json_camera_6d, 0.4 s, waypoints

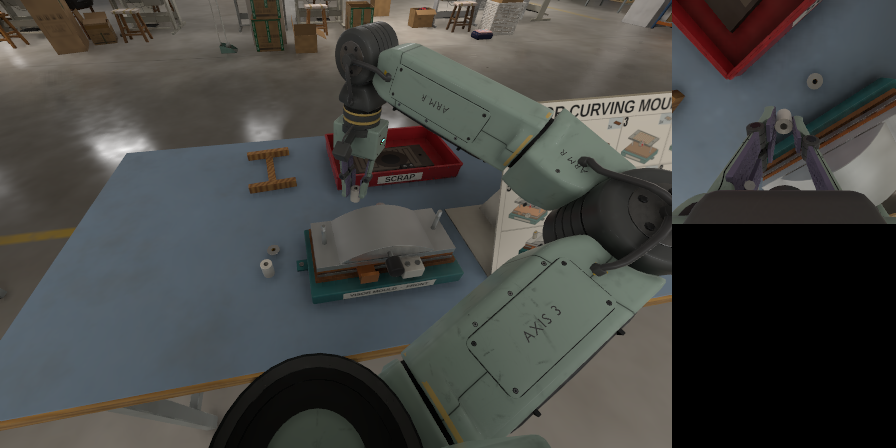R 43 -79 548, -1 67 74, 88 36 -31, 20. Base. Head -10 48. Camera 1284, 0 -67 -74
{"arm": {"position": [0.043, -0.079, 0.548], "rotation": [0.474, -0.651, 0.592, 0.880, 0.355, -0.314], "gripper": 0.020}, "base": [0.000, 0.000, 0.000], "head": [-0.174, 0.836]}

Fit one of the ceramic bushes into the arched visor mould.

{"arm": {"position": [0.097, -0.105, 0.461], "rotation": [0.475, -0.651, 0.592, 0.880, 0.354, -0.316], "gripper": 0.010}, "base": [0.000, 0.000, 0.000], "head": [-0.173, 0.836]}
